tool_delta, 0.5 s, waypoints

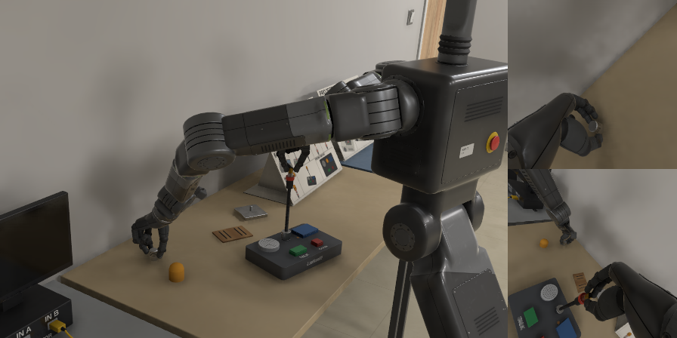R 125 545 1473, -3 100 1, -96 -4 28, 8, tips 14 34 124, 24 58 126, 6 56 126, -10 43 56, -22 42 51. L -229 773 1402, 0 100 0, 76 0 -65, 28, tips 15 -26 124, 24 -69 125, 6 -68 125, -10 -40 67, -21 -39 60. Base. Camera 799, 2 35 94, 100 -5 0

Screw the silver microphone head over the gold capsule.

R467471478500500485526t501486500i500515499m500516500r500497507l500498505 L500499499500500499485t500493500i500508500m501510500r500500500l500500500 B500500500
